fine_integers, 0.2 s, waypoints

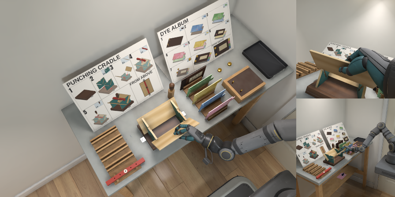R 546 209 124, 56 61 -56, 74 -6 67, 2, tips 13 30 105, 18 43 106, 3 45 106. Base. Camera 318 466 1155, 38 -22 -90, -55 -84 -3
54569,20863,12440,17185,21210,14470,151,1339,3017,10488,1769,4324,10572,337,4532,10552,0,0,0

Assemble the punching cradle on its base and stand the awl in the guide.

54841,20849,11983,17137,21273,14482,0,1639,4719,9788,1716,3784,10257,371,4279,10421,1,0,0
